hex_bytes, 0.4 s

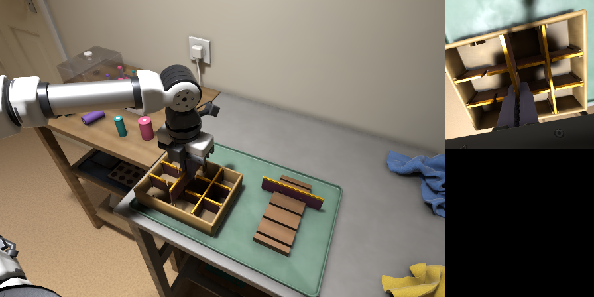R -72 486 418, 0 100 0, 89 0 -45, 3. Camera 575, 1 70 72, 100 -1 0

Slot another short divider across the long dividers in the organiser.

8057FD930800800800FFF
